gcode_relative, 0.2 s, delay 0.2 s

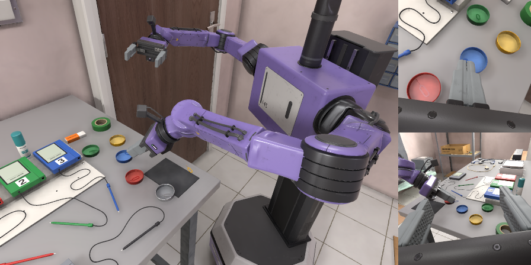R 507 -262 213, 49 87 -7, 87 -48 12, 94. L 585 11 50, 66 -37 -65, -49 -87 0, 0. Camera 607 590 534, -28 -75 -59, -95 32 5

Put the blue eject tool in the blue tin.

T2 G91 G1 X0.3 Y-0.6 Z-0.5 A-0.3 B-0.3 C0.4 S0.0
